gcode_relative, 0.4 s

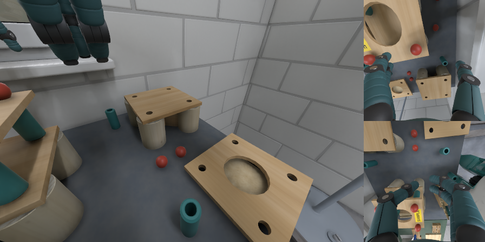R 329 94 300, 0 0 -100, -81 -59 0, 20, tips 0 -20 143, 12 18 145, -12 18 145. L 429 332 294, 0 0 -100, 94 34 0, 126, tips 0 75 146, 12 -74 147, -12 -74 147. Base. Head 0 34. Camera 196 0 304, 82 0 -57, 0 -100 0

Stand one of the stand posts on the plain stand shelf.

T1 G91 G1 X0.0 Y0.0 Z0.0 A0.0 B0.0 C0.0 S31.9
M100 (base) -12.5 -5.0 5.1
